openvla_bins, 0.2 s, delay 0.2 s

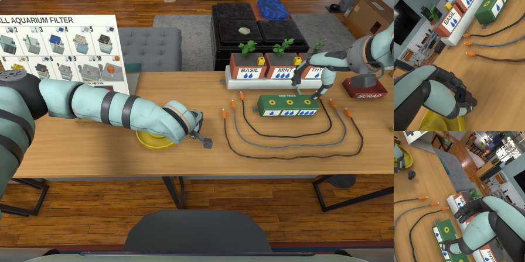R 267 -105 442, 0 54 84, -45 -75 48, 44, tips 12 11 105, 20 68 106, 6 68 106. L -5 2 575, 1 54 84, -30 80 -51, 22, tips 13 -23 104, 20 -58 105, 5 -58 105. Base. Head 0 54. Camera 544, 0 -54 -84

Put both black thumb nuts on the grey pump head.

99 121 133 128 128 128 139 128 128 128 128 128 128 128 128 128 115 110 101 127 119 114 24 128 128 128 128 128 128 128 128 128 128 128 128 128 128
